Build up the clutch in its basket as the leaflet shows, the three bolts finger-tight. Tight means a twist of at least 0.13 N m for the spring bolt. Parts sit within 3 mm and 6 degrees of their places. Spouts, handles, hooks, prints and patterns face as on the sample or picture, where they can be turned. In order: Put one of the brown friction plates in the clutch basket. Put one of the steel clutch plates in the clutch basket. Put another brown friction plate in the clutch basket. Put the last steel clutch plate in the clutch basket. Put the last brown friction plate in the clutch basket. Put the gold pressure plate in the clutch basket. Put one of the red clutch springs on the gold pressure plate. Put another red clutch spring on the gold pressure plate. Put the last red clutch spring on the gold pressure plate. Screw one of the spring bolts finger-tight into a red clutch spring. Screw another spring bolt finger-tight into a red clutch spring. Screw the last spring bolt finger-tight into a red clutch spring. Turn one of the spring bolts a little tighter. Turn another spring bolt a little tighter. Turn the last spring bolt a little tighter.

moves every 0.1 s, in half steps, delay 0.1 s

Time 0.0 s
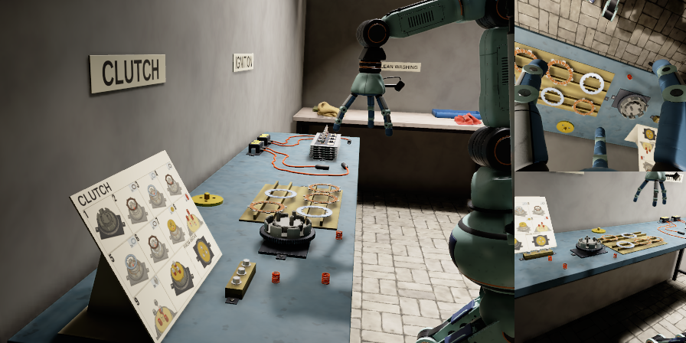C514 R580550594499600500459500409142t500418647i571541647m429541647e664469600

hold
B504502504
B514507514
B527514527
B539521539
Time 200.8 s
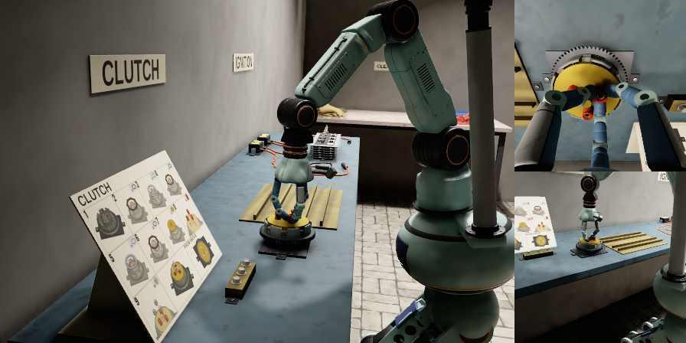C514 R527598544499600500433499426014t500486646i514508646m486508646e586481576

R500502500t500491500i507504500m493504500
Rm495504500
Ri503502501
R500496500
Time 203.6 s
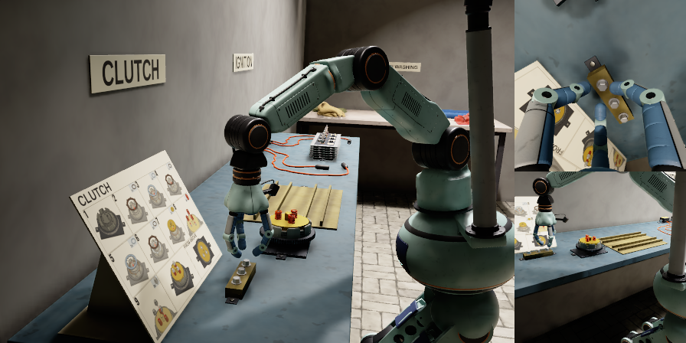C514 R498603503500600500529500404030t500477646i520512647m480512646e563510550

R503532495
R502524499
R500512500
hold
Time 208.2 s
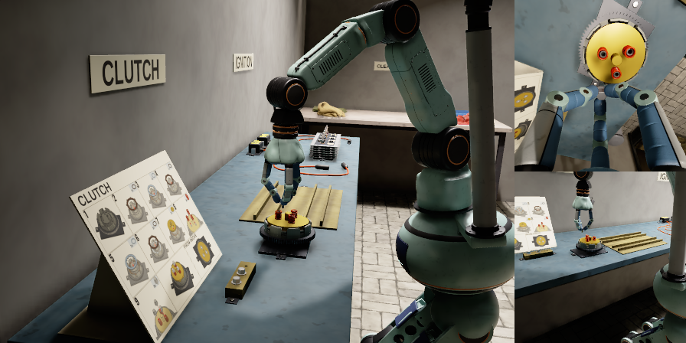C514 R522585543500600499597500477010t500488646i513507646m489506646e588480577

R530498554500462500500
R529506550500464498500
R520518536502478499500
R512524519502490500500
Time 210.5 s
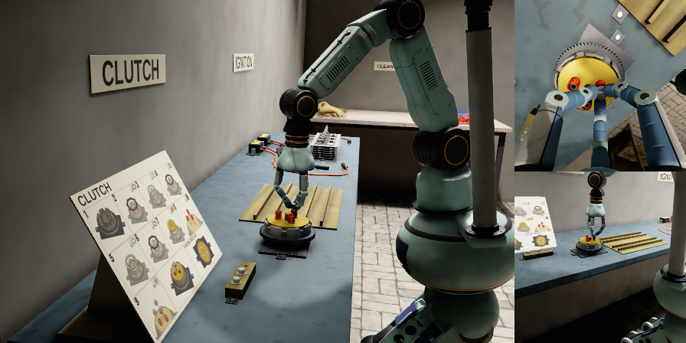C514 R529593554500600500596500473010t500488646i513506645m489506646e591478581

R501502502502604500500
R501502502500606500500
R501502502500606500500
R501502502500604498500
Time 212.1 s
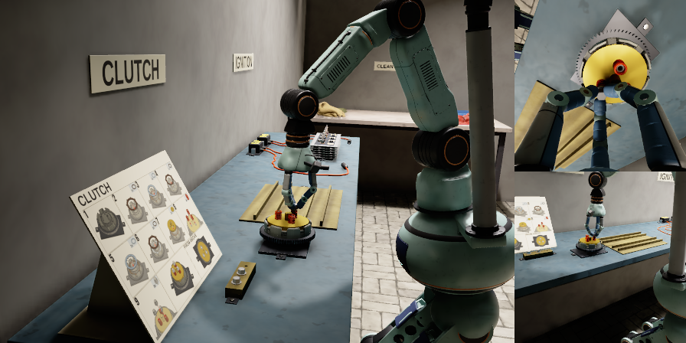C514 R529593555500600500402500518009t500489646i513507645m489506646e591478581

R500500500500604500500
R500500498500604500500
R500500498500606500500
R500500500500604500500
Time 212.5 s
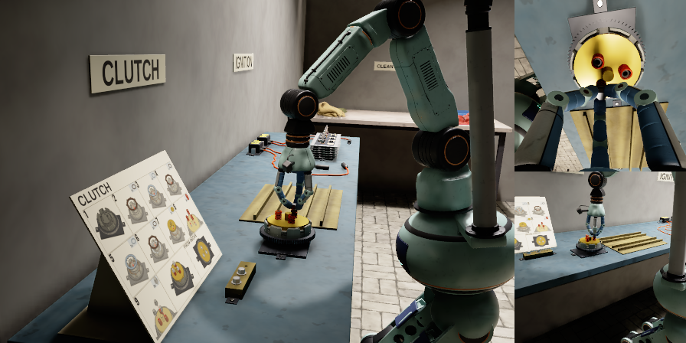C514 R529594554500600500444500583009t500489646i513507645m489506646e591478581

R500500500502604500500
R500500500502606500500
R500500500500604500500
R500500500500602500500
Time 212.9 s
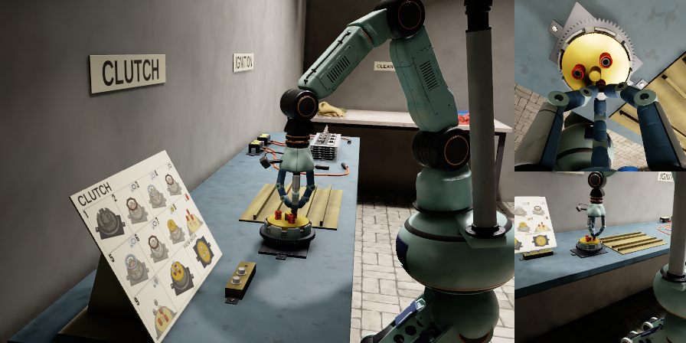C514 R529594554500600500519500598009t500488646i513506645m489506646e591478581

R500500500502596500500
R500500500502582500500
R500500500500550500500
hold
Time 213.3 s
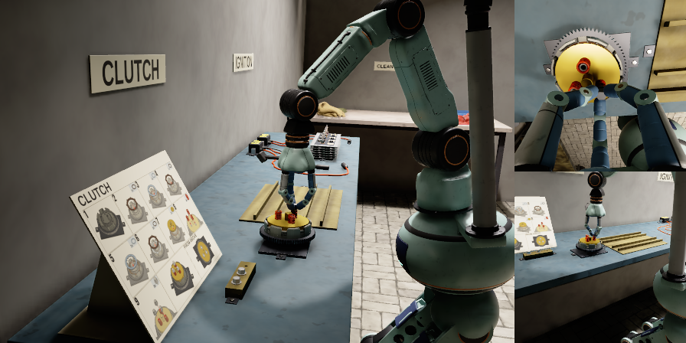C514 R529594554500600500578500563009t500488647i513506645m489506646e591478581

hold
Ri495499499m504495498
Rt500504498i498500499m502497499
R501500502500488500500t500501500i499500500m501499500
R501500502500470500500t500499500i501500500m499501500
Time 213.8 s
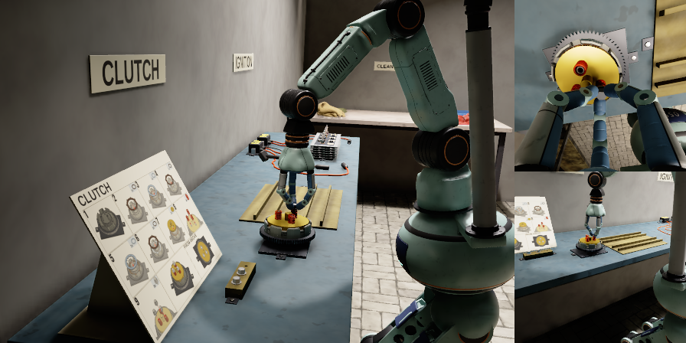C514 R529594554500600500582500557010t500488647i513507645m489506646e591478581

R500500500500438500500t500497500i503501500m498502500
R500500500500408500500t500496500i504502500m496503500
R500500500500396500500
R500500500500394500500t500497500i501501500m497502500
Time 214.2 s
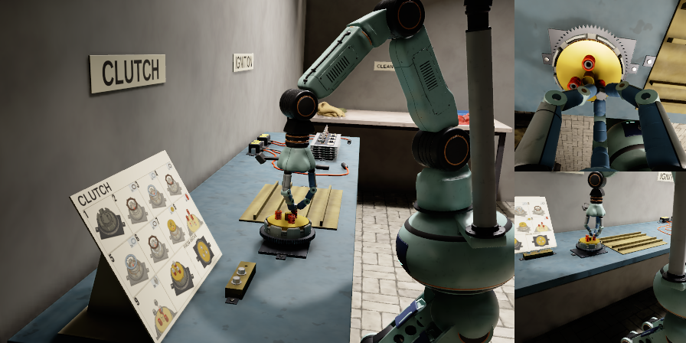C514 R529593554500600500542500591017t500484647i516508645m486507646e591478581

R500500502498394500500t500497500i499500501
R500500502498394500500i499500501m499501500
R500500500500394500500i500501501m499501500
R500500500500394500500
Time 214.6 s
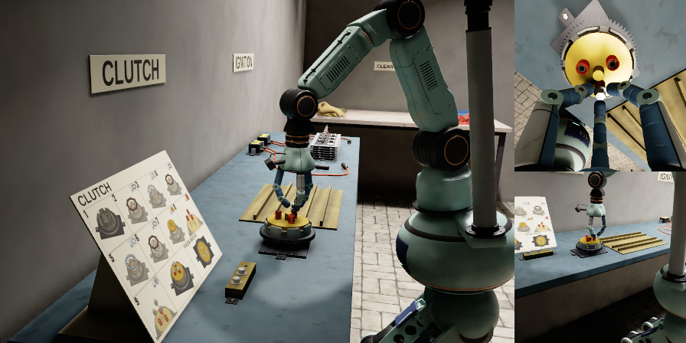C514 R529593554500600500464500593021t500481647i516509646m484509647e591478581

R500500500498392500500
R500500500498394500500
R500500500500396500500
R500500500500394500500
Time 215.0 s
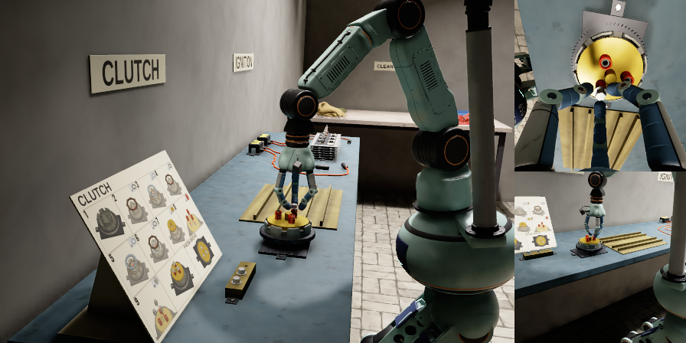C514 R529593554500600500412500548022t500481647i516509646m483509647e591478581

R500500500500394500500
R500500500500394500500
R500500500500394500500
R500500500500394498500
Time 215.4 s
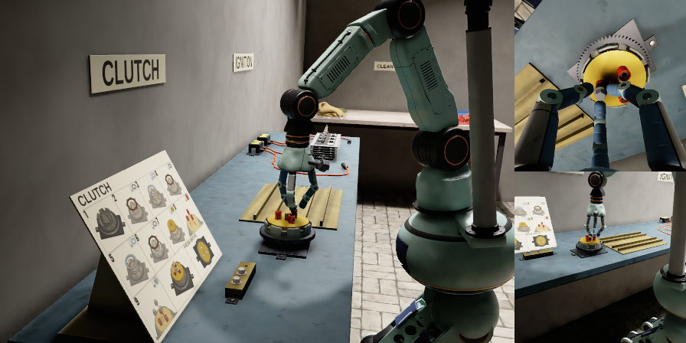C514 R529593554500600500404500471022t500481647i516509646m483509647e591478581

R500500500500396498500
R500500500498396500500
R500500500498394500500
R500500500500394500500
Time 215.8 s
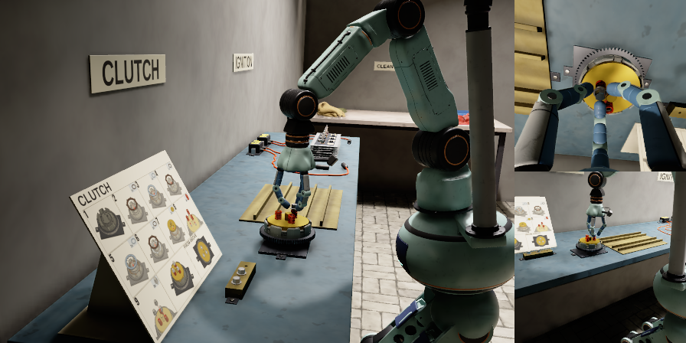C514 R529593554500600500463500407022t500481647i516509646m483509647e591478581

R500500500500394500500
R500500500500394500500
R500500500500394500500
R500500500500396500500
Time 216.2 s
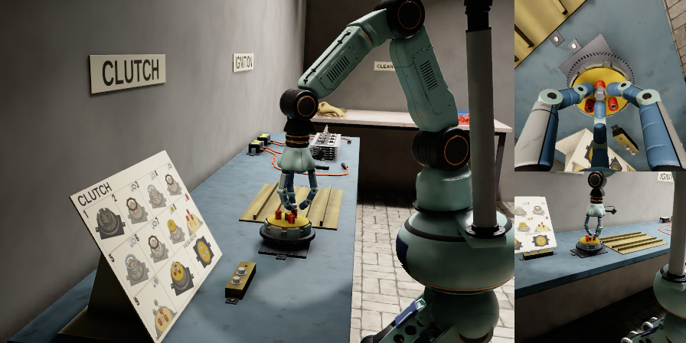C514 R529593554500600500532500405022t500481647i516509646m483509647e591478581

R500500500498404500500
R500500500498416500500
R500500500500450500500
R500500500500484500500
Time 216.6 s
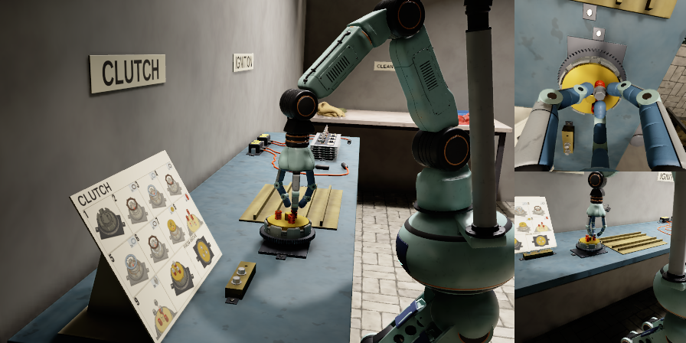C514 R529593554500600500587500450022t500481647i516509646m483509647e591478581

R500500500500498500500
hold
Rt500506499i496498500m504498500
hold
Rt500506500i496498500m504498500
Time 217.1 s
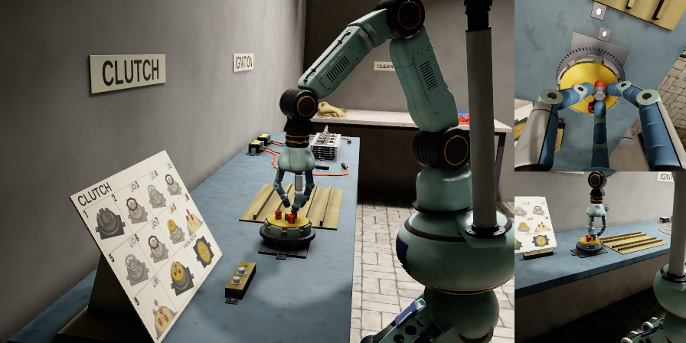C514 R529593554500600500590500456021t500482647i516509647m484509647e591478581

Rt500505500i496497500m505498500
Rt500499500i496497500m504498500
Ri496497500m505497500
Rt500505498i496498498m504498498
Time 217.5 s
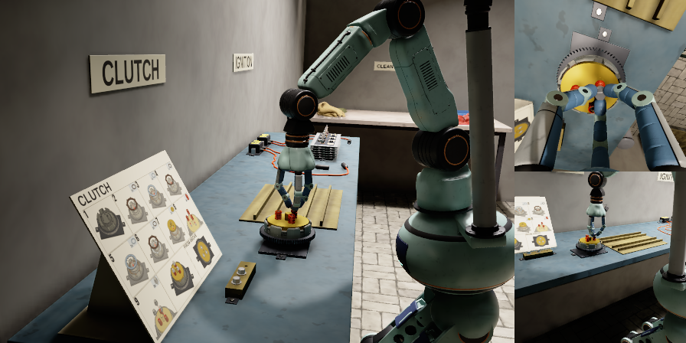C514 R529593554500600500590500456011t500486647i512507647m488507647e591478581

Rt500511496i490495494m510495494
Rt500515494i485492490m516492490
Rt500515493i484491489m517491489
R500500500500504500500
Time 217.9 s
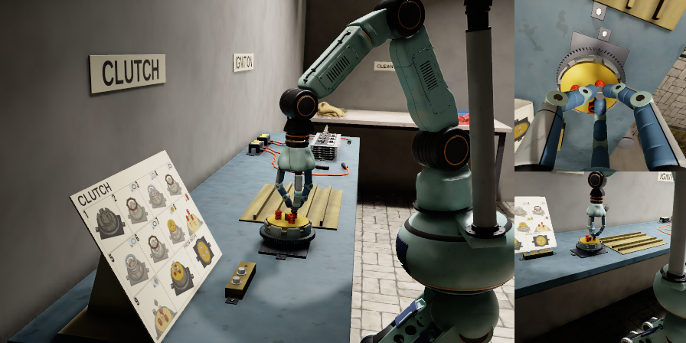C514 R529593554500600500590500456008t500488647i511506646m489506647e591478581

R500500500500530500500m516490490
R500500500500560500500m515491490
R500502500502582500500
R500502500502596500500
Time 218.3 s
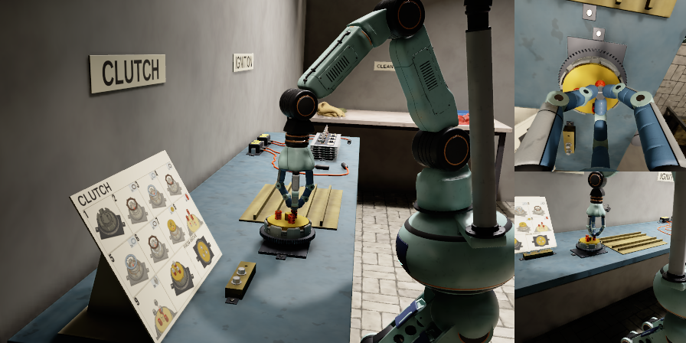C514 R529593554500600500572500431008t500488647i511506646m490507646e591478581

R500500500500600500500
R500500500500602500500i485492491
R500502500500604500500
R500502500500604500500
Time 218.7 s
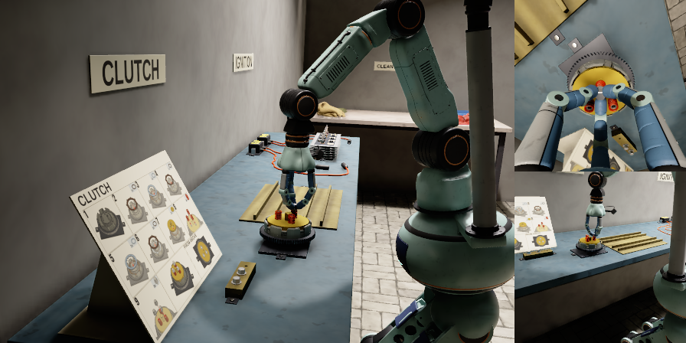C514 R529593554500600500515500401008t500488647i511506646m490507646e591478581

R500500500500604500500
R500502500502602499500
R500502500502602499500
R500502500500604500500
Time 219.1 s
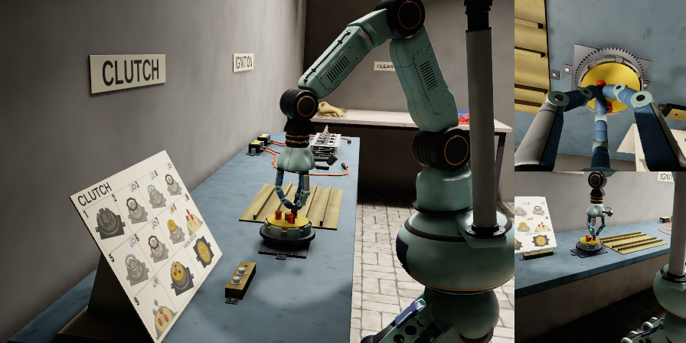C514 R529593554500600500441500419008t500488647i511506646m490507646e591478581

R500502500500604500500
R500502500500602500500
R498502500502604500500
R500502500502602500500
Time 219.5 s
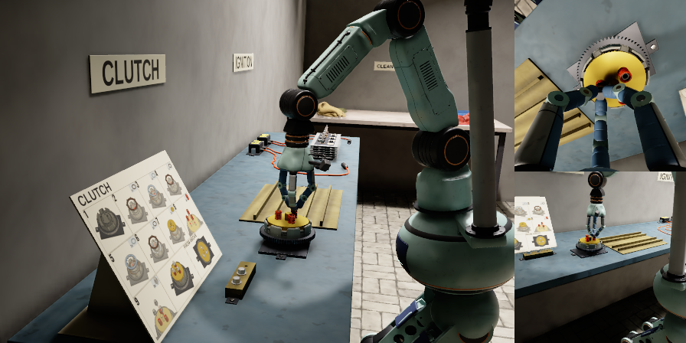C514 R529593554500600500400500494008t500488647i511506646m490507646e591478581

R500502500500602500500t500514492i484493491m514491491
R500502502500602500500
R500502502500602500500
R500502502500602500500
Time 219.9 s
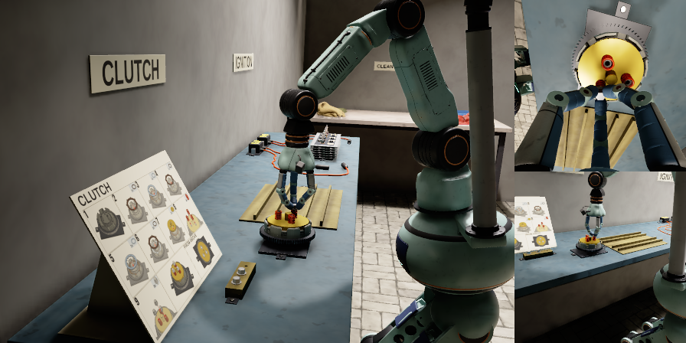C514 R529594554500600500418500558008t500488646i511506646m490507646e591478581

R500502502502602500500
R500502502502602500500
R500502502500602500500
R500502502500602500500
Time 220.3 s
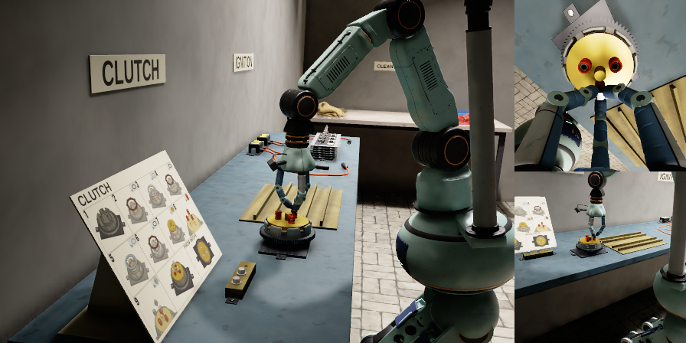C514 R529594554500600500482500598008t500488646i510506646m490507646e591478581

R500502502500602500500
R500502502500602500500
R502502500502596500500
R502502500502580500500
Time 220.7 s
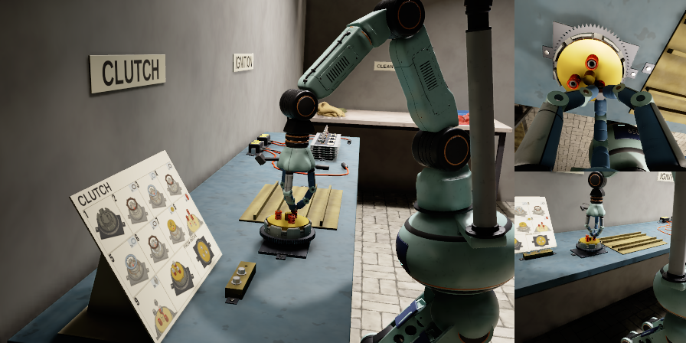C514 R529594554500600499556501583008t500488646i510506646m489507646e591478581

R501502502500548500500
hold
hold
hold
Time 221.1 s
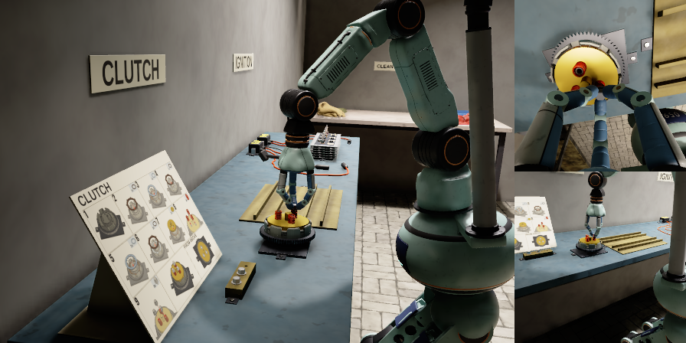C514 R529594554500600500583500556008t500488646i510506646m489507646e591478581

R502502500500486500500t500507496i492497496m507496496
R500502500500468500500t500499500i499500500m501500500
R500502500500436500500t500498500i502501500m498501500
R502502500500408500500t500496500i504501500m497503500
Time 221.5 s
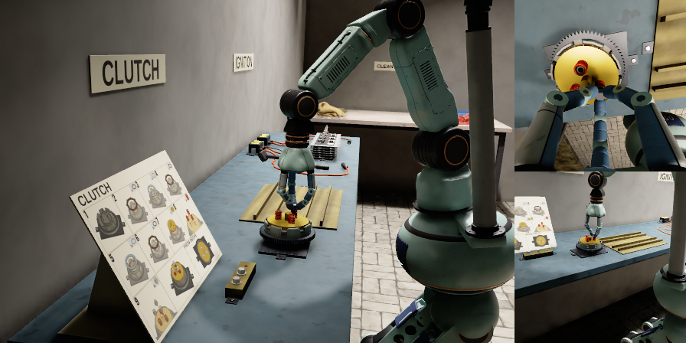C514 R529594554500600500577500564009t500488646i510507646m489506646e591478581

R500500500500396500500t500494500i506502500m495504500
R500500500500394500500t500494500i506502500m495503500
R500500500500394500500t500496500m497501500
R500500500499394498500t500499500i502501500
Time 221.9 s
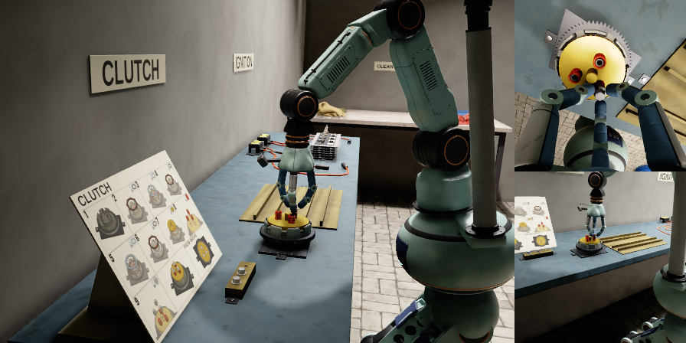C514 R529594554500600500514500599020t500481647i515509646m484510646e591478581

R500500500499396498500
R500500500500394500500
R500500500500394500500
R500500500498394500500
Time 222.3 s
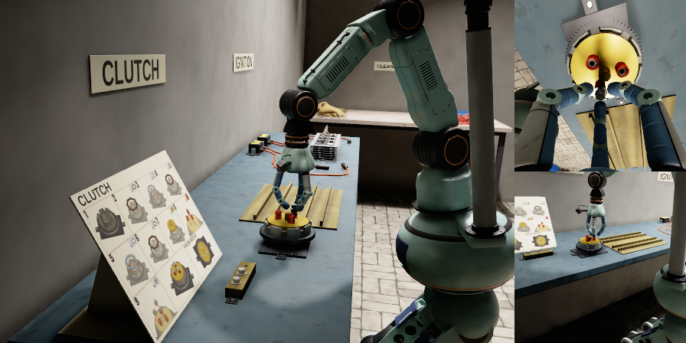C514 R529594554500600500430500572023t500480647i517510646m483510646e591478581

R498500500498396500500
R498498500500396500500
R500500500500394500500
R500500500498396500500
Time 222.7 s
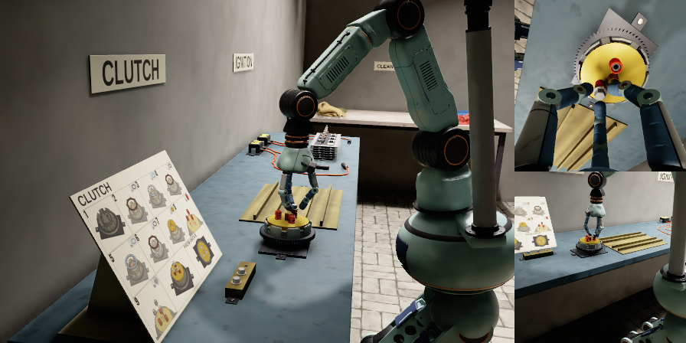C514 R529594554500600500401500510023t500480647i517510646m483510646e591478581

R500500500498394500500
R500500500500394500500
R500500500500394500500
R500500500500396500500
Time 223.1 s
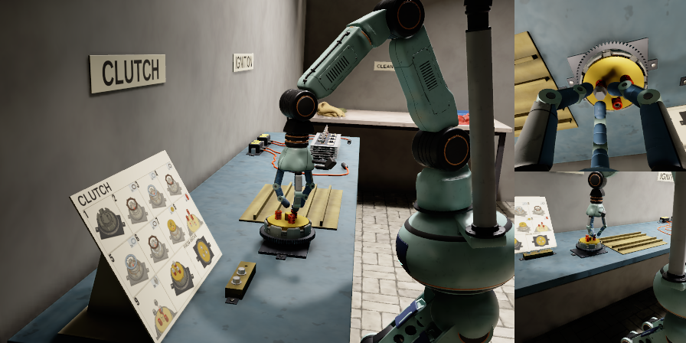C514 R529594554500600500423500436023t500480647i517510646m483510646e591478581

R500500500500394500500
R500500500500394500500
R500500500500392500500
R500500500500394500500
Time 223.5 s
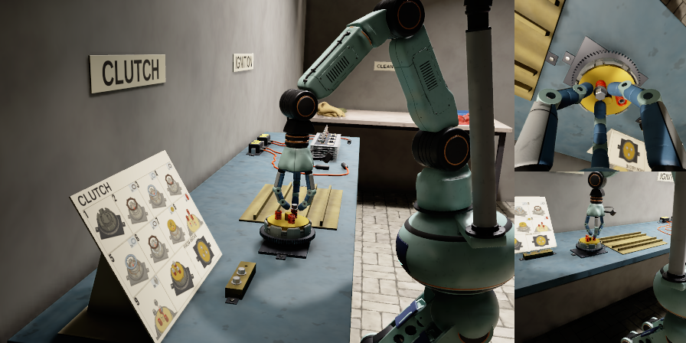C514 R529594554500600500492500400023t500480647i517510646m483510646e591478581

R500500500500396500500
R500500500498398500500
R500500500498404500500
R500500500500416500500
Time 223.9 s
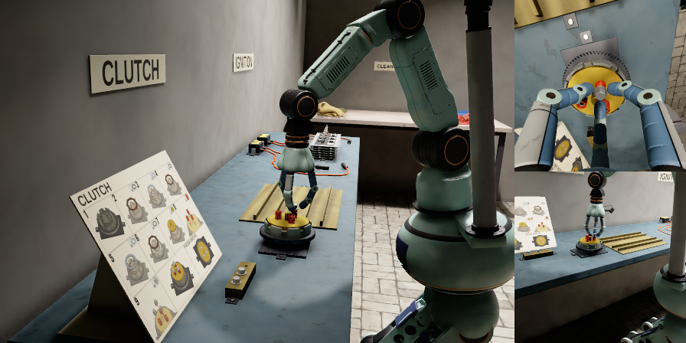C514 R529594554500600500572500431023t500480647i517510646m483510646e591478581

R500500500500448500500
hold
hold
hold
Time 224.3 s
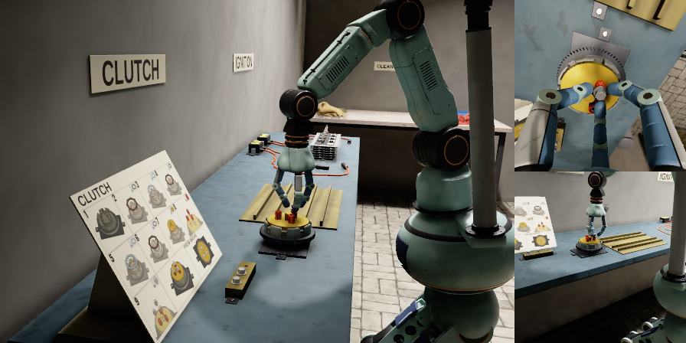C514 R529594554500600500590500456023t500480647i517510646m483510646e591478581

Rt500505500i496498500m504498500
hold
Rt500505500i496498500m504498500
Rt500505500i496497500m504498500
Rt500505500i496497500m504498500
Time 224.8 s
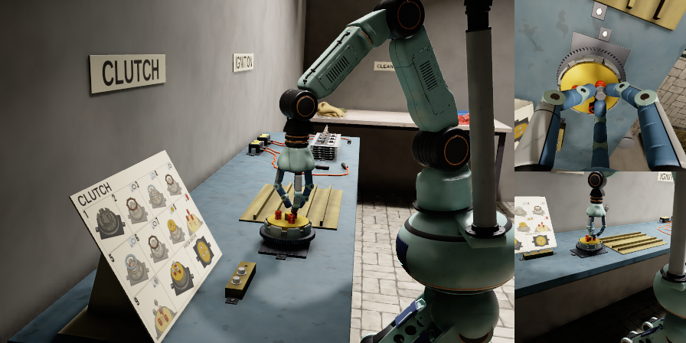C514 R529594554500600500590500456015t500485647i514508647m486508646e591478581

Rt500503500i496497500m504498500
Rt500503499i497499499m503498499
Rt500507496i491495495m509495495
Rt500512493i485492490m514491490
Rt500514492i484491489m516490489
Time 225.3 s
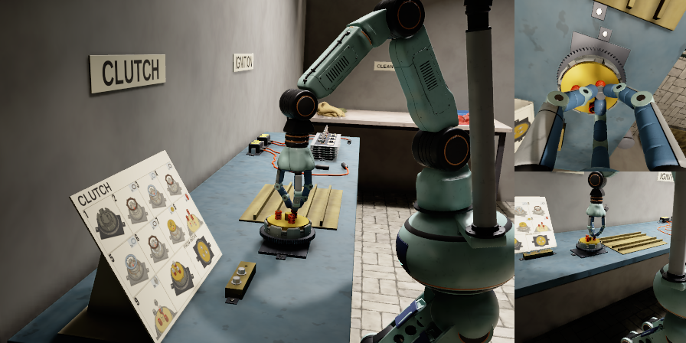C514 R529594554500600500590500456010t500488647i511506647m489507647e591478581

R500500500500516500500t500513493
R500500500500544500500
R500500500502572500500i485492491m515491491
R500500500502592500500
